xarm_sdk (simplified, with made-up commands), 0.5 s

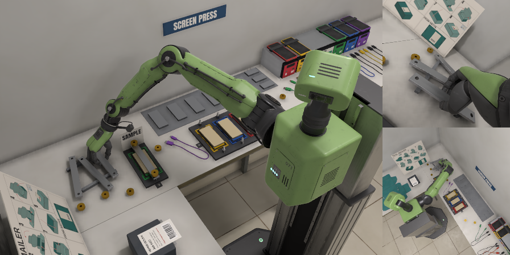R 488 -550 27, 0 -2 -100, 99 12 0, 18, tips 15 30 124, 24 64 125, 6 64 125, -10 40 58. Base. Camera 685 442 1128, -37 -61 -70, -86 52 -1
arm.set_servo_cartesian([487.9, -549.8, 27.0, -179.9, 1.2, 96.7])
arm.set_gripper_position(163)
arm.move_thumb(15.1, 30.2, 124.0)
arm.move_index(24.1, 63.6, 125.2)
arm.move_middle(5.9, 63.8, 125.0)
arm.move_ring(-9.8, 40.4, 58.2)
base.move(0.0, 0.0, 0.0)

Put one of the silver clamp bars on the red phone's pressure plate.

arm.set_servo_cartesian([487.2, -549.2, 49.5, -179.9, 1.3, 96.7])
arm.set_gripper_position(34)
arm.move_thumb(18.0, 57.5, 113.3)
arm.move_index(22.0, 50.2, 120.5)
arm.move_middle(5.4, 50.0, 119.2)
arm.move_ring(-9.8, 41.3, 57.0)
base.move(-0.2, 0.0, 0.0)
